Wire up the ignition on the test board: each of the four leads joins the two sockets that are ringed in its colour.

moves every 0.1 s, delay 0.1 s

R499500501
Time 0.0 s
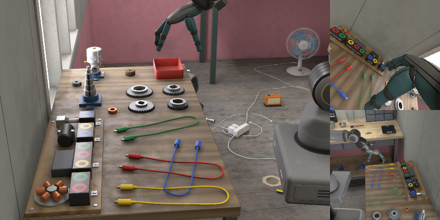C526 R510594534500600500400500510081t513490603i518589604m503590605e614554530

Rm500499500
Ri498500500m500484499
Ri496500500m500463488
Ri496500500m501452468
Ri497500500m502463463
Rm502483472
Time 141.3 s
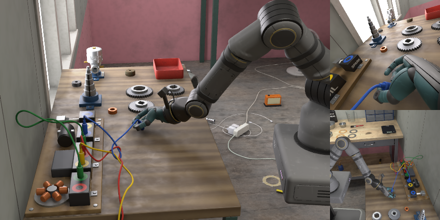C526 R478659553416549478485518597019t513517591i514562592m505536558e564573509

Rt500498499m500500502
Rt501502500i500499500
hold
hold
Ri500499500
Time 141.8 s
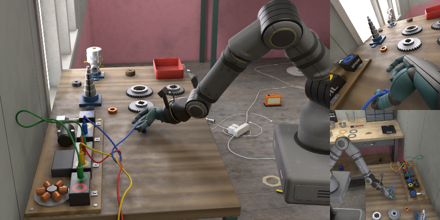C526 R478659553416549478485518597030t513510591i513568592m505537562e564573509

Rt500499500i500501500
R500501500t499497501i499503501
R500502500
R504502500t500499501
R510501499
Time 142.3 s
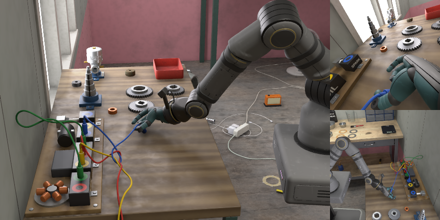C526 R478659553416549478485518597033t513508592i513570593m505537562e564573509

R516500498
R520499497
R523497496
R525494495t500500499i501499498
R523488493t500505498i501495498
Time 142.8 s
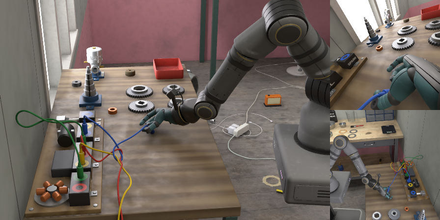C526 R485659552415549478485518597033t513508592i512571593m505537562e567571509

R521481493t500503499i500499500
R515474492t500506499i500494499m500500499
R510469491t501513498i502487497m500500497e535480506
R505475492t501520495i503481493
Rt502519495i503483494m500500497
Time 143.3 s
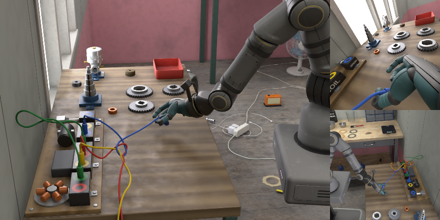C526 R494650548415549478485518597023t513515591i514563591m505537561e580562511

R500495499t502514495i502489496m500500497
Rt500491502i498509505m499500500
Rt499484504i498512505m500500502
Rt499482504i498512505m500501504
R500500501t499487503m500500504
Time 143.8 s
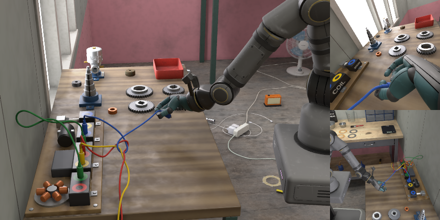C526 R494647547416549478485518597010t514524589i515556590m505537559e584560511

Rt500492501
Rt500496501
Rt500499500
Rt501502500
Rt500501499i499504500
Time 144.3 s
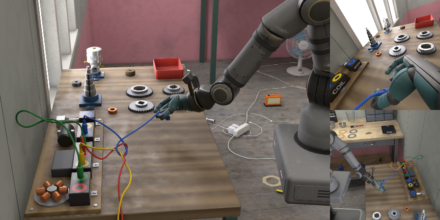C526 R494647547416549478485518597026t514511592i514561591m505537563e583560512

R499502500502498498500t498494500i499509501
R498505500504496495500t498491501i499509501
R496507500507492492500
R496507499509489489500t500498500
R496506499510487487500t501503500
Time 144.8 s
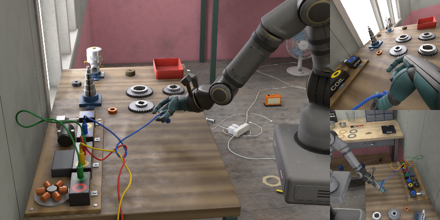C526 R494648547419554476481515597036t512504592i513569592m505537563e583561511

R496506499511487486500
R495506500511487486500t500503500
R495506499511487486500
R495506498511486486500
R495506498511486486500
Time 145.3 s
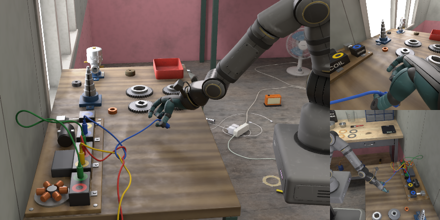C526 R492652546437573472464505593033t513508592i513570592m505537563e581561512

R494506499511486487500
R494506498511487487500
R494505498512487486500
R493505498512487486500
R493504498511486486500
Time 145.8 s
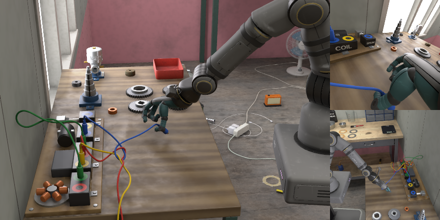C526 R491655545460588476446499584033t513508592i513570592m505537563e578562512

R493504498511487486500
R493504497511487486500
R493504497511487487500
R493504497510488488500
R493503497508490490500
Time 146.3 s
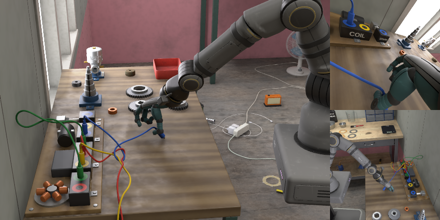C526 R488657544484598486430498571033t513508592i513570592m505537563e574564513

R495498498505493493500
R497492499t500501499i500499499
R499483500t500504499i500498500
R500477501t500506499i500494499m500500499
R500480501t500503499i500497500
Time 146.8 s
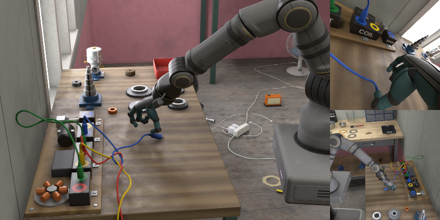C526 R487656543495600493423500564032t513509591i513569592m505537563e573565514

R500488501t500503499i500496499
Rt500501500i500499500
Ri500500499m500500501
Ri500501500
Ri500499500
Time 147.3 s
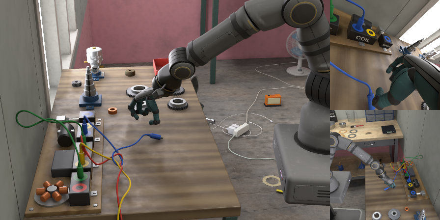C526 R487651543495600493423500564025t513513591i513565591m505537562e576563515

R500498495t501506500i501493501
R500494487501499500500t502510500i501489501
R500491475501496500500t501503499i501497499m500500499
R499490465502493500500t500497500i500500499
R498491454503488499500t500499500i500497500
R497491446504484499500t500501500
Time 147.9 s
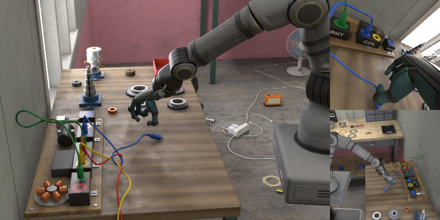C526 R487648536495600494420500560017t514518591i514559591m505537562e578562513

R496493440505482498500t500504500
R495495438505481498500t500505500m500500501
R494498437505480498500t500503499i500498499
R493500437505480499500t501508497i502491496m500500499
R492502437505480499500t501501500i500500499m500501500
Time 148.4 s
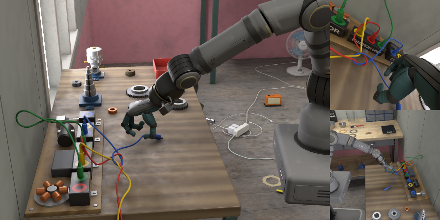C526 R485645510498600501407498537011t514522591i514555592m505536562e581563507

R491504437505480499500t500499501i499502501m500500501
R489506438504481499500t500499501i499505502m500500501
R489509440504481498500
R488511445504482498500
R488513452504484499500
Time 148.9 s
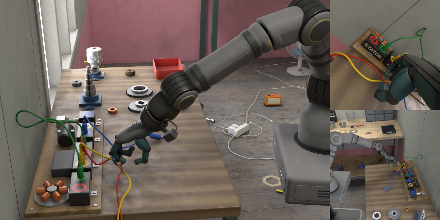C526 R481648482499600508400498508009t514524590i515555592m505537563e576569500

R488513462503488500500
R490513472501493500500
R493509483500496500500
hold
hold
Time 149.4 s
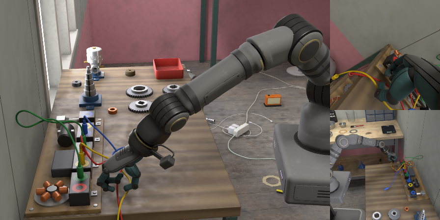C526 R476653466499599513400500491009t514525590i515555592m505537563e570578495

R500500500
hold
R500500501
R503497505
R507495511499498500500
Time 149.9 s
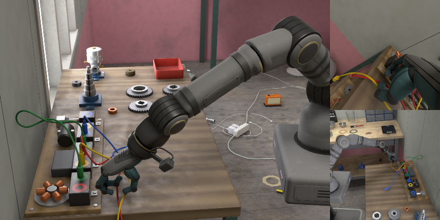C526 R476654465499599512400500491009t514525590i515555592m505537563e569579495

R511495518499497500500
R513499524499495499500
R512507522498495499500
R508516515498495499500
R504519509499496500500
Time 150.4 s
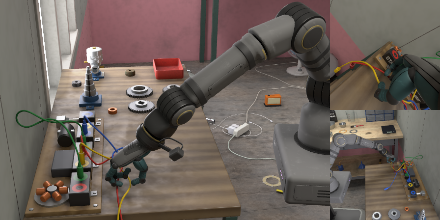C526 R481654472498599510401500485009t514525590i515555592m505537563e572572500

R501518504
R501512502
hold
hold
Rt500501500i500499500
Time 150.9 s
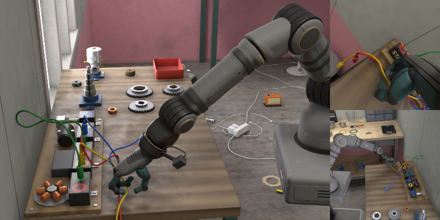C526 R481660474498600510402500482009t514525590i515555592m505537563e571573500

Rt500505500i500495500
hold
Ri500495500
Ri500495500
Ri501495500
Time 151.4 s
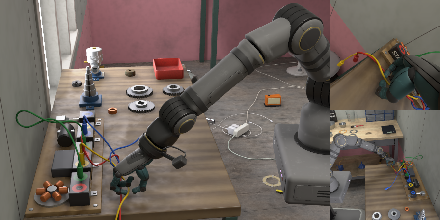C526 R481660474498600510402500482002t514529590i515550592m505536563e571573500

Rt500502500i501495500
Rt500503500i501494499
Rt500503500i500495499
Rt500504500i500495499
Rt500504500i501495498
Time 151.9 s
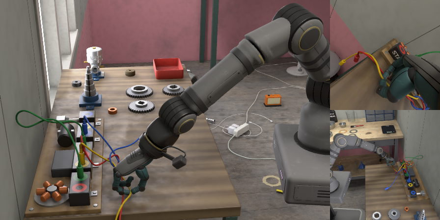C526 R481660474498600510402500482000t514531591i516545592m505536563e571573500

Rt500505500i500499499
Rt501502498i501496497
Rt501505497i501494496m500500498
Rt501507495i502491494m500500497
Rt501507496
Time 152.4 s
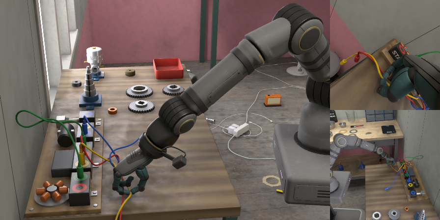C526 R481660474498600510402500482000t514532591i516545592m505537562e571573500

Ri502492495m500500497
Rm500500497
hold
Rm500500497
hold
R501495500m500500497
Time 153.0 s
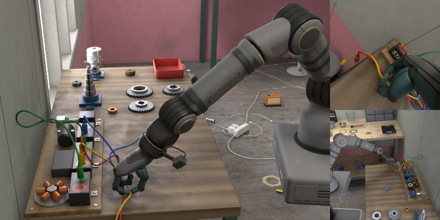C526 R481660474498600510402500482000t514532591i516544592m505537556e571573500

R503489497
R506482495m500500498
R509477493500499500500m500501498
R512474492500497500500
R515472492500494500500
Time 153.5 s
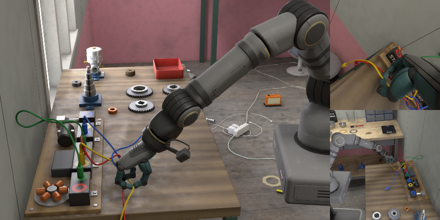C526 R484654472498600510402500481000t514532591i516544592m505537553e574571501

R519471491500491500500
R522471492500490499500
R524473493500489499500
R525474494500489500500
R526476495500489500500
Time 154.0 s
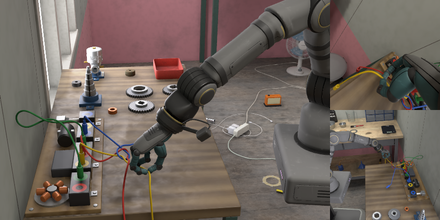C526 R492642468497599509405500468000t515532591i516544592m505538553e581563507

R528476495500489500500
R528477497500489499500
R529478498500489499500
R530479500500489499500
R532480500500489500500
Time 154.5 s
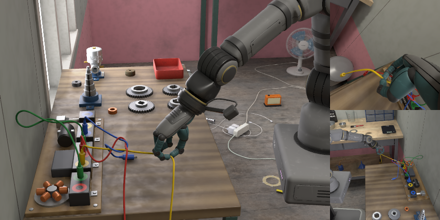C526 R504632466495599509412500453000t514532591i516545592m505538553e589557516

R535481500500489500500
R537481500500489500500
R535483501500490500500
R527487505500491499500
R522490505500493499500
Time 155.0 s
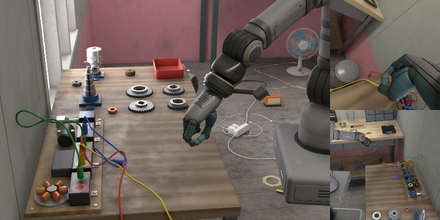C526 R519624467493599508421499439000t514535589i516543592m505538553e599554526

R518492505i501494496
R512494504
R506497503
Rt501501500i501496498m500501499
Rt501500501i501497499m500500501
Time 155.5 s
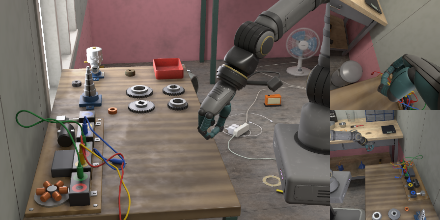C526 R525621468494600508424500436000t514535589i516543592m505538553e604553532

Rt501499501i501498499m500499503
Ri500498498m500499504
hold
Rt500500499m500500502
R499500500
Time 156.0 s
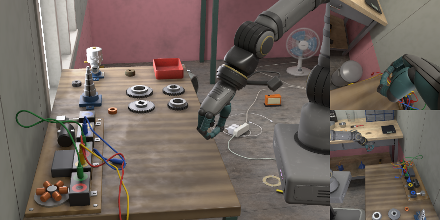C526 R525621468494600508424500436000t515533590i516543592m505537556e604553532

hold
Rt500501500
hold
R499499501
hold
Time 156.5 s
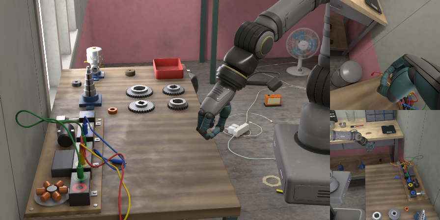C526 R525621468494600508424500436000t514533589i516543591m505537557e604553531

hold
hold
hold
hold
hold
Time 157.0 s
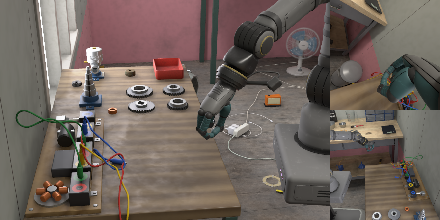C526 R525621468494600508423500436000t514533589i516543591m505537557e604553531

hold
hold
hold
hold
hold
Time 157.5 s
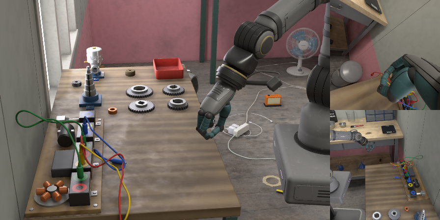C526 R525621468494600508424500436000t514533589i516543591m505537557e604553531

hold
hold
hold
hold
hold
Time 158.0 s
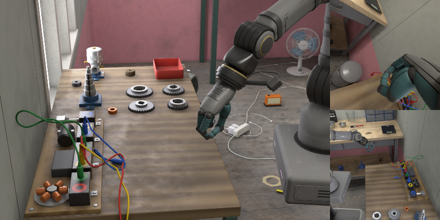C526 R525621468494600508424500436000t514533589i516543591m505537557e604553531

hold
hold
hold
hold
hold
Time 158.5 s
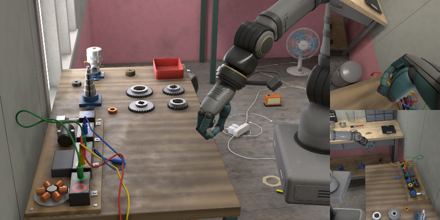C526 R525621468494600508424500436000t514533589i516543591m505537557e604553531

hold
hold
hold
hold
hold
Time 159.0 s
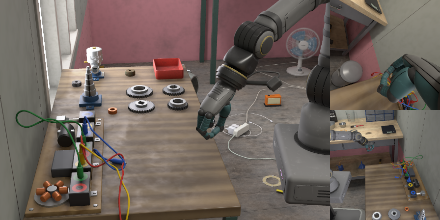C526 R525621468494600508424500436000t514533589i516543591m505537557e604553531

hold
hold
hold
hold
R491504500500501500500i500499499m500500501
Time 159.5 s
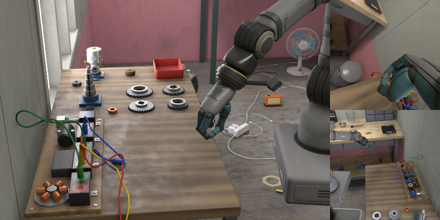C526 R525621468494600508424500436000t514533589i516543591m505537557e604553531

R481508498501502500500t500497501i500503500m500500502
R470513496502507501500t500494501i499508500m500500505
R462517494503512502500t500492501i499510500
R454521493504516502500t500494501m500499503
R448524492505519502500m500500502
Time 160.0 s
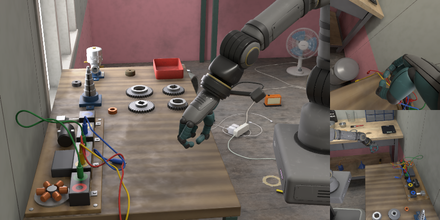C526 R514626466494599511418501443004t514528590i515551591m505537561e598554525

R445527492505520503500
R445529492506521504500
R447530493506521504500
R449531494506520503500i500499500
R455530495505518503500
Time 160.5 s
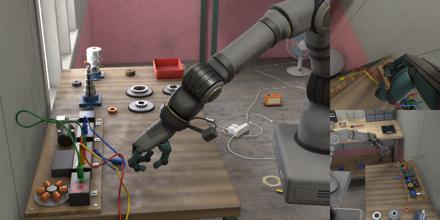C526 R491638463496598522404502471007t514526590i515553592m505537562e581564505

R463528496504516503500
R473524497502511503500t500501500
R482520499501507502500
R490512500
hold
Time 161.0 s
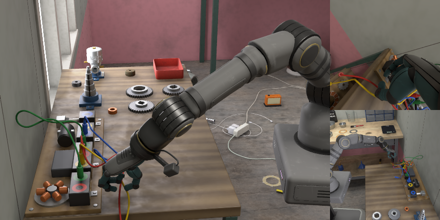C526 R477650461497596527401500490006t514526590i515553592m505537562e569580493

R499501500
hold
hold
R499507502502500500500
R499516503504500500500
R499524505506500501500
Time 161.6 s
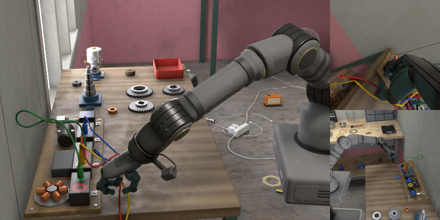C526 R477651461497596527400500490006t514526590i515553592m505537562e568582492

R499526507506500501500
R499522508
R500516506
R500509504
R500504503
